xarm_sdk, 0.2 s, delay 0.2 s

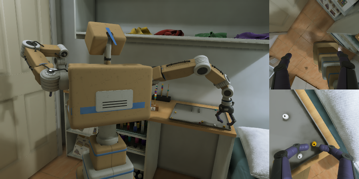R -169 -749 29, 4 -19 -98, -98 -19 0, 25, tips 0 -21 130, 0 21 131. L 409 216 137, 0 0 -100, 0 -100 0, 126, tips 0 75 146, 0 -74 147. Base. Camera -936 276 521, 88 -41 -25, -41 -91 5
right.set_servo_cartesian([-169.2, -748.9, 28.5, -179.9, -11.2, -79.1])
right.set_gripper_position(170)
right.move_thumb(0.0, -21.2, 130.3)
right.move_index(0.0, 20.6, 130.7)
left.set_servo_cartesian([408.5, 216.4, 136.5, -180.0, 0.1, 0.0])
left.set_gripper_position(850)
left.move_thumb(0.0, 74.6, 146.0)
left.move_index(0.0, -74.0, 146.6)
base.move(0.0, 0.0, 0.0)

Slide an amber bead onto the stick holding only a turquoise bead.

right.set_servo_cartesian([-168.7, -749.2, 9.4, -179.9, -11.2, -79.1])
right.set_gripper_position(147)
right.move_thumb(0.0, -19.8, 129.8)
right.move_index(0.0, 17.3, 130.3)
left.set_servo_cartesian([408.4, 216.2, 136.7, -180.0, 0.0, 0.0])
base.move(0.2, 0.1, 0.0)
